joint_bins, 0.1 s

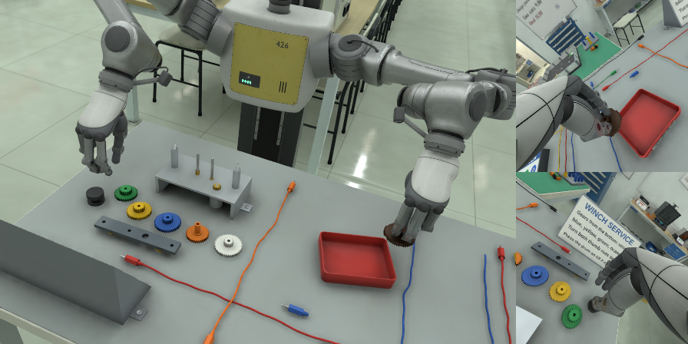R joints 123 60 -121 114 74 -51 91, 690 -174 108, 0 0 -100, 100 -10 0, 20, tips 16 33 133, 25 70 135, 7 69 135, -11 43 71. L joints 67 83 -50 108 78 -70 38, 673 404 128, 0 0 -100, -100 10 0, 9, tips 16 -36 134, 26 -62 136, 7 -61 135, -11 -45 64. Torso joints 494. Camera 1286 244 648, -78 -15 -61, -27 96 11

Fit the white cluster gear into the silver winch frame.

128 117 132 123 131 126 133 43 128 132 127 128 127 127 128 126 127 128 129 127 128 128 128 128 128 128 128 0 128 128 128 128 128 128 128 128 128 128 128 128 128
